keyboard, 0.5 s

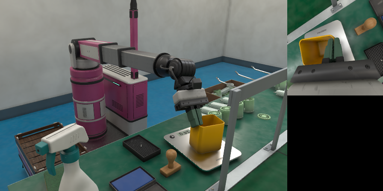R 163 361 653, 20 75 -63, -95 0 -31, 2. Camera 1230, 0 38 92, 100 0 0

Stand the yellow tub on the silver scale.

> a10 r30 w11 z21
